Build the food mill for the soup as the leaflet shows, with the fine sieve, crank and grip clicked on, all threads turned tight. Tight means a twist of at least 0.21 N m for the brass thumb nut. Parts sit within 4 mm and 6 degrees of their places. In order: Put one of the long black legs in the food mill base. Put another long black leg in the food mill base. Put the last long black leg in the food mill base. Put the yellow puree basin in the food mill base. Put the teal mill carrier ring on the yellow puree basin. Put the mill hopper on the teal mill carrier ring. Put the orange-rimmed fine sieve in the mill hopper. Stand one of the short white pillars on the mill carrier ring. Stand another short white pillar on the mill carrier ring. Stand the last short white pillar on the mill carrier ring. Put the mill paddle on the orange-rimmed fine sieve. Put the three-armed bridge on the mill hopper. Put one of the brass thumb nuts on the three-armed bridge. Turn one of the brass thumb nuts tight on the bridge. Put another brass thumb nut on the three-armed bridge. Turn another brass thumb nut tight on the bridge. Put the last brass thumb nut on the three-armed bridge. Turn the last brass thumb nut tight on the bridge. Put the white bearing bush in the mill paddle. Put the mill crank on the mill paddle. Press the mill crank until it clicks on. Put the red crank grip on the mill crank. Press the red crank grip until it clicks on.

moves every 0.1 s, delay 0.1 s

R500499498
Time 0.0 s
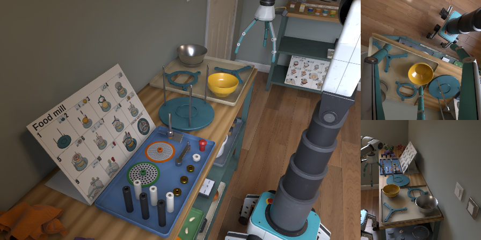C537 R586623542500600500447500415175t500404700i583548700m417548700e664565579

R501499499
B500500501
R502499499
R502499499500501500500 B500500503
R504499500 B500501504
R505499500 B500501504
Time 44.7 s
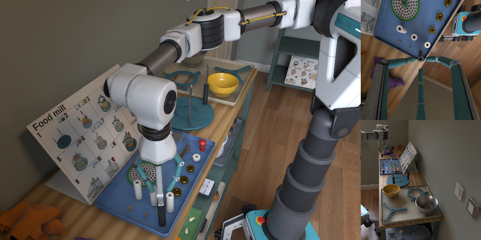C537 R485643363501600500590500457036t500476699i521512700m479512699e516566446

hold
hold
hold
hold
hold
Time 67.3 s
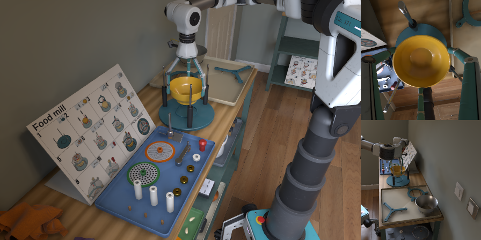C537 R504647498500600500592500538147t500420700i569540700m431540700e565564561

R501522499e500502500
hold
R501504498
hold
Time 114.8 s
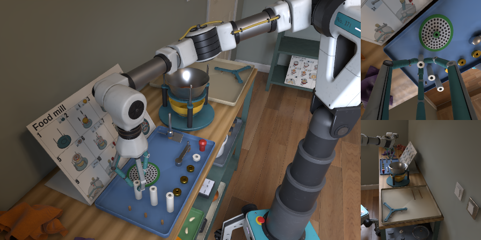C537 R465662386500600500600500499017t500485699i513508700m487508699e516581459

R502489499m505497498
R502476500
R502459501
R503445503
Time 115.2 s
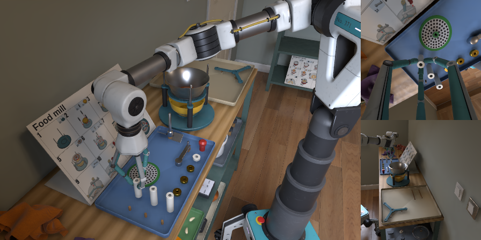C537 R465658386499600500600501499017t500485699i513508700m487508699e516580459

R506435508500501499500
R509431515500502499500
R514432524500503500500
R518436533500503500500
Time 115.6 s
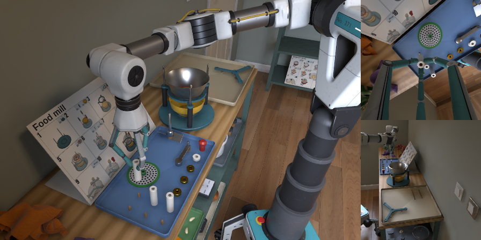C537 R466639389500600500600500498017t500485699i513508700m487508699e513572464

R523443542500504500500
R526451549500505499500
R530461555501505499500e503483561
R531469559501506499500e507483565
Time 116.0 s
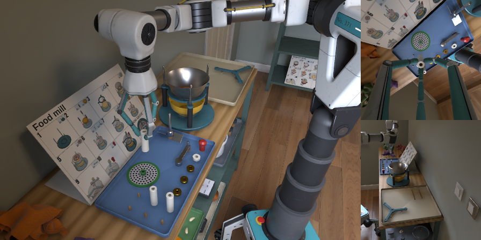C537 R473622402499600499600501493017t500485699i513508700m487508699e512565479

R534476562501506499500e511478568
R534481564500506499500e516482569
R535484565500506499500e521486570
R535485565500506499500e524493565
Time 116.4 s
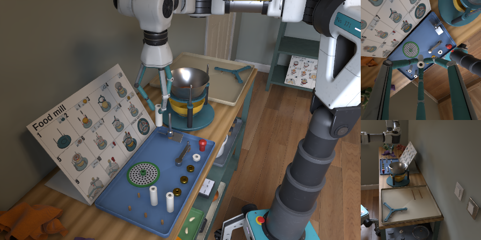C537 R482614422499600499599501487017t500485699i513508700m487508699e515559500

R535486565501507499500e528495564
R535485564501507499500e532498562
R535485564501507499500e536496561
R535485564501506499500e540498560
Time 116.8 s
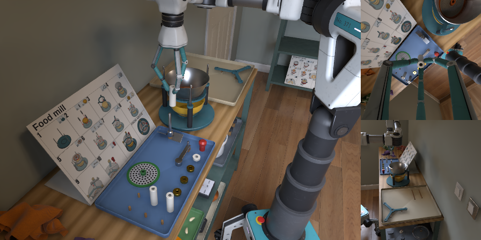C537 R493610442499600499598501480017t500485699i513508700m487508699e523557521

R535485564501506499500i494495497m505496498e545497560
R535485564501506499500
R534485565500506499500
R535485565500506499500
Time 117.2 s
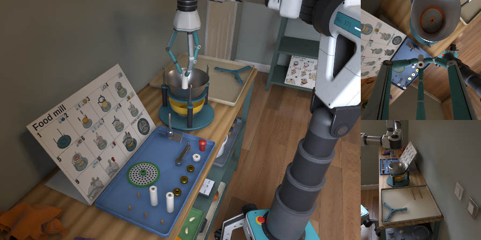C537 R503606463499600500596501473017t500485699i513507699m487507699e536556539

R535485565500507499500
R535485564501507499500
R535485564501506499500
R534485563501506500500
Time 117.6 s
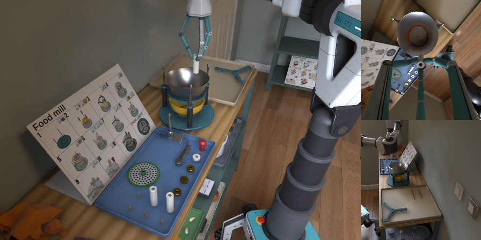C537 R514601484500600499594500466017t500485699i513507699m487507699e554555555

R533486562501506500500
R532488558501506500500
R527499548501505499500
R521509536
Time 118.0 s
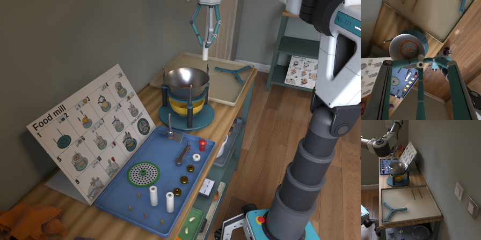C537 R523598503499600500592500460017t500485699i513507699m487507699e576553566

R513516521500502500500
R507517510
R504512503501501500500
hold
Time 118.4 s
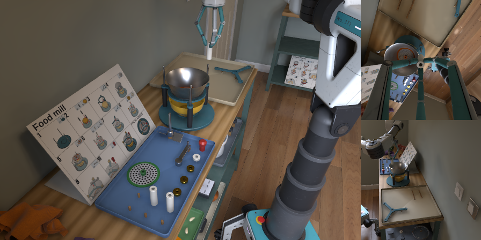C537 R527603511500600500591500458017t500485699i513507699m487507699e589552570

hold
R501499499500500500500
hold
hold
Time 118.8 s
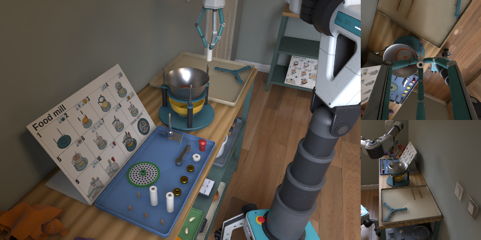C537 R528604511500600500591500458017t500485699i513507699m487507699e590552570

hold
hold
R501499499
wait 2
R500505504
R500511508
R500515508
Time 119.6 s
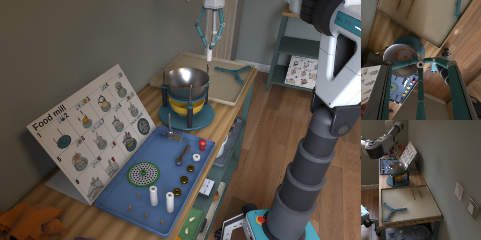C537 R527604512500600500591500458017t500485699i513507699m487507699e590552570

R501514505
R501512501
R501510499
hold
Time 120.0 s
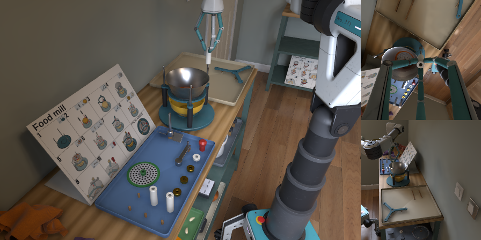C537 R527609514500600500591500458017t500485699i513507699m487507699e593552570

hold
hold
hold
R501507499
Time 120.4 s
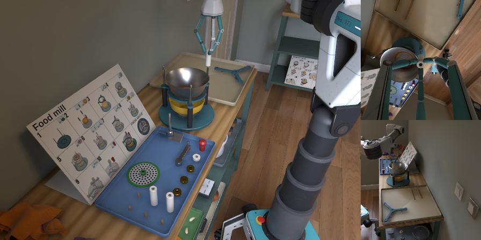C537 R527611514500600500591500458017t500485699i513507699m487507699e593552571

R501517499
R502529499
R502537498
R502539498
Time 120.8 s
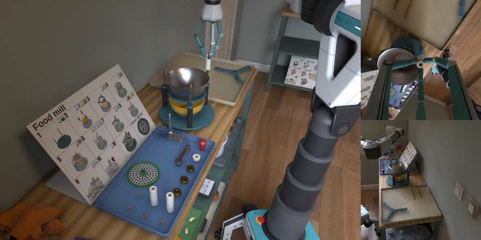C537 R527616514500600500591500458017t500485699i513507699m487507699e594552571

R502537498
R502531499
R502524499
R501517499
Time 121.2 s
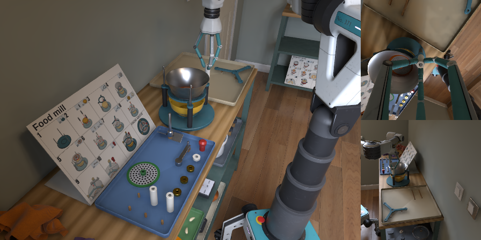C537 R527628514500600500591500458017t500485699i513507699m487507699e595553571

R501511499t500503499i496498499m504497499
R501506499t500501500i499499500m501499500
Rt500499500i501500500m499500500
Rt500499500i501500500m499501500
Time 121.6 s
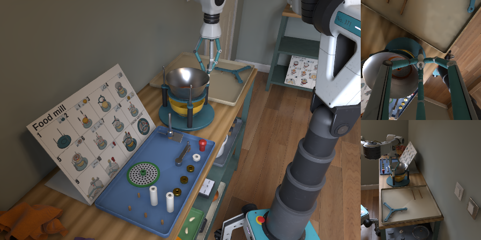C537 R527632514500600500591500458019t500484700i514508699m486508699e595553571

Rt500498500i502501500m498501500
R501499499t500498500m498501500
Rt500495500i504502500m496502500
Ri503502500
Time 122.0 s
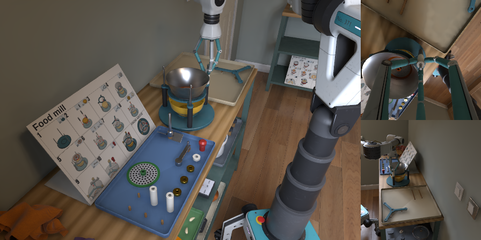C537 R527632514500600500591500458024t500482700i516509699m484509699e595553571

Rt500497500i503502500m497502500
hold
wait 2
R501488499
R501476498
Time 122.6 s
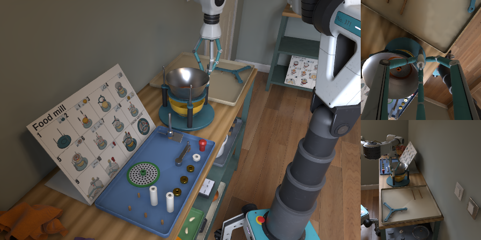C537 R527632514500600500591500458032t500478700i519511700m481511699e595553571

R499458494
R497447486t500498500i501501500m499501500
R491448470
R485457454500499500500i501501500
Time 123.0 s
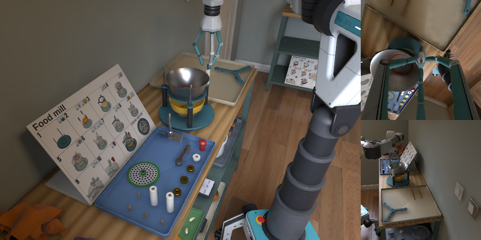C537 R527622513500600500591500458033t500477700i520511700m480511699e594553571

R479476441500498500500
R476492433e427512476
R475505430e427511470
R476511429500499500500
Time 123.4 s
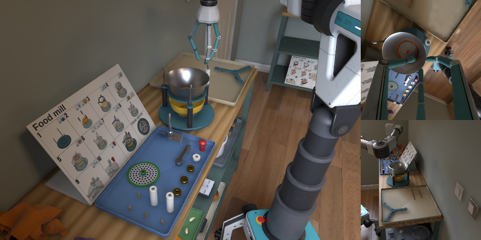C537 R521613497500600500591500459035t500476700i521512700m480512700e574556566

R476514429500498500500
R476515429
R476515428
R476515428500499501500
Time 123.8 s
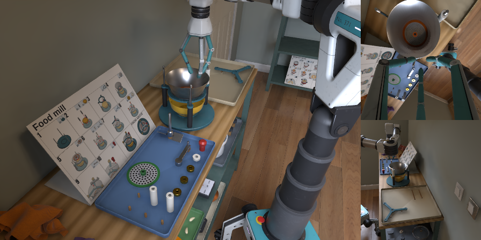C537 R513617475500600500592500461035t500476700i521512700m480512700e551560553

R476515428500498501500e449510448
R476515428e453508445
R475515429
R475516429499498500500
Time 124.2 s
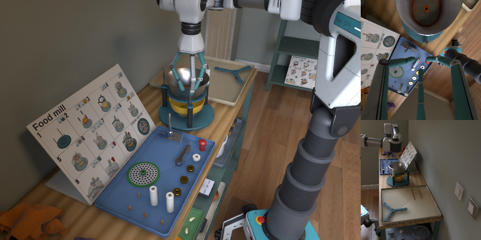C537 R505622453500600500593500462035t500476700i521512700m480512700e533563535

R475516429
R476515429
R476515429500499501500
R476515429500498501500
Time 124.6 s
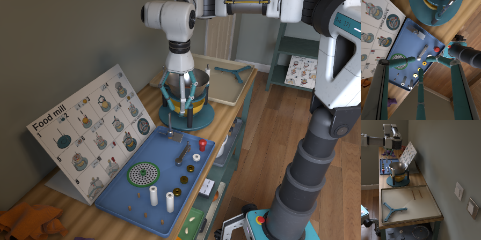C537 R496627431501600500593499464035t500476700i521512700m480512700e520566515

R476516428
R476515428
R476515429499499501500
R476516430499498501500
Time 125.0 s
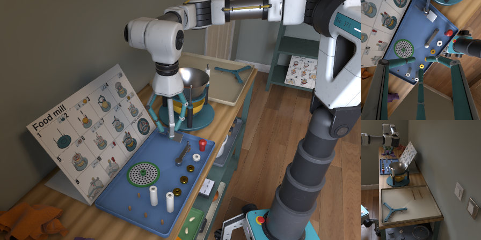C537 R488632409501600500594499465035t500476700i521512700m480512700e514568493

R477520434
R479525440
R485531454500499502500
R490534468
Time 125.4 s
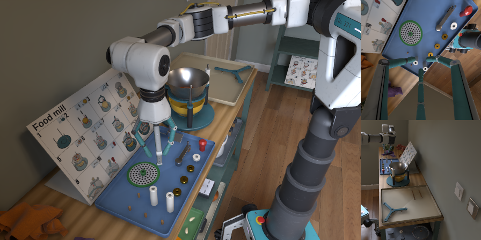C537 R480639388501600500594499467035t500476700i521512700m480512700e512570471

R495531483
R498524492
R500515497
hold
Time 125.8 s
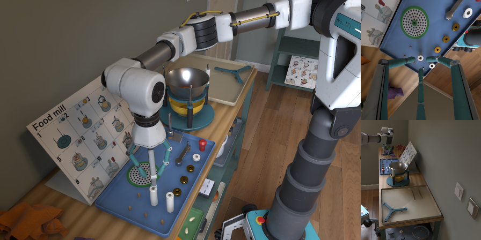C537 R478649380500600500595500467035t500476700i521512700m480512700e514573462

hold
hold
hold
hold
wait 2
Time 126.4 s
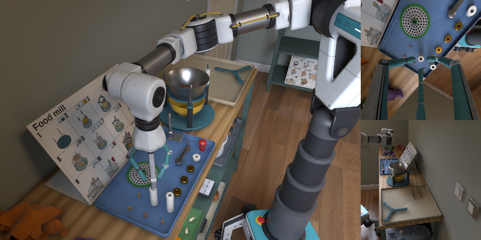C537 R477651380500600500595500467035t500476700i521512700m480512700e514574462

hold
R501507499
R501516499
R501524499
R502527499
R502524500
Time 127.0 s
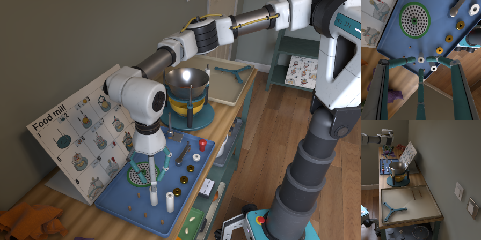C537 R477655380500600500594500467035t500476700i521512700m480512700e514576461

R501519500500500500500
R501512500
hold
hold
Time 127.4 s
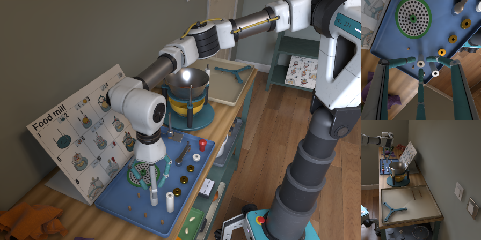C537 R477661380500600500595500467035t500476700i521512700m480512700e515580461

Rt500503500i497499500m502498500
Rt500509500i493496500m507496500
Rt500502499i498499499m502499499
Rt500506498i492495498m508496498
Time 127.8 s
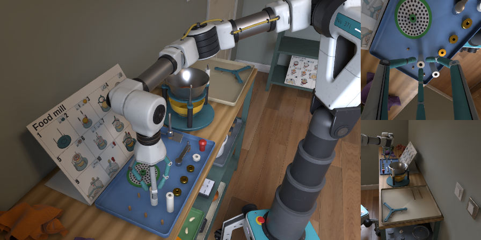C537 R477662380500600500595500467028t500480700i518510700m482510700e516580461

Rt500504500i497498500m503498500
Rt500503501
Rt500499500i499499500m501499500
R501499499t500502498i494496497m506497497
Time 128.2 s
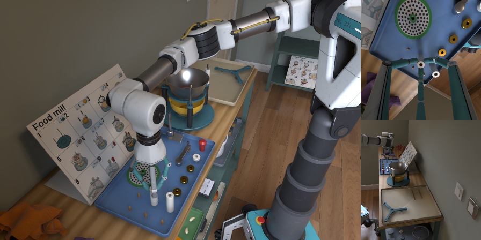C537 R477662380500600500594500467019t500484699i514508699m486508699e515580461

hold
Rt500505499i493497498m506497498
hold
hold
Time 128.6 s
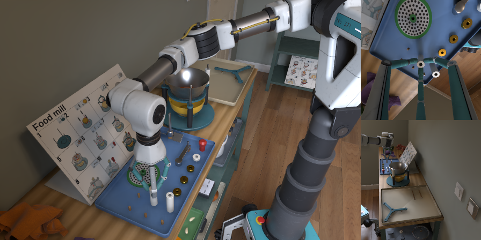C537 R477662380500600500594500467018t500484698i513507698m487507698e516580460

Ri494496498
hold
hold
R501488499
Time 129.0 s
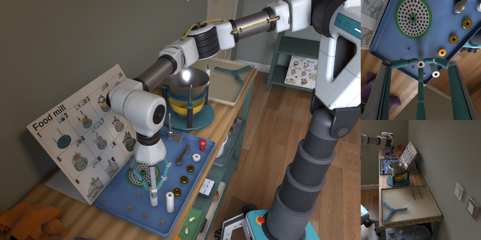C537 R477662380500600500594500467018t500484699i513507699m487507698e516580460

R501476501
R502461511
R503454524
R503455542500501500500
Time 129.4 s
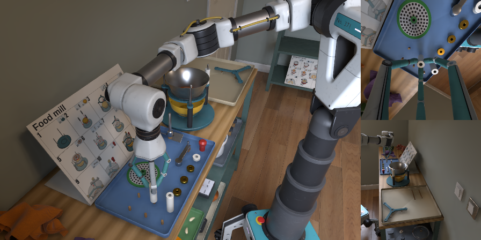C537 R477657381500600500594500467018t500484699i513507699m487507698e515577462

R503461557
R503467567500502499500
R503469571
R504470572500502499500
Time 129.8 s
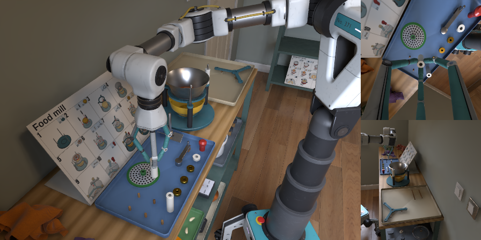C537 R478644396499600499594500466018t500484699i513507699m487507698e513572479

R504471571
R504471571501502500500
R504471571
R504471571
